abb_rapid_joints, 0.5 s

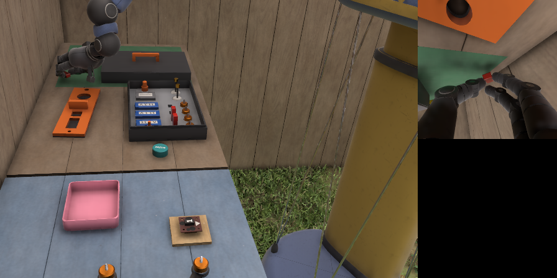R joints 53 60 -89 84 -52 -69 108, 726 -753 843, 29 -77 -57, 94 11 33, 4, tips 0 -14 176, 15 18 178, -15 5 176. Torso joints 911. Base. Camera 1038 614 1412, -48 -71 -52, -85 52 7
MoveAbsJ [52.8,60.4,-88.6,83.7,-51.7,-69.3,108.1], vmax, fine, tool0;
g_MoveTo 3.7;
Set_thumb [0.0,-14.5,175.6];
Set_index [15.2,18.3,178.3];
Set_middle [-15.2,5.1,176.0];
Set_torso [910.5];
Set_base [0.0,0.0,0.0];

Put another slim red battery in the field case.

MoveAbsJ [55.8,69.5,-81.9,100.5,-64.9,-52.6,108.2], vmax, fine, tool0;
g_MoveTo 0.0;
Set_thumb [0.0,-11.0,174.4];
Set_index [15.2,12.0,176.6];
Set_middle [-15.2,5.1,176.4];
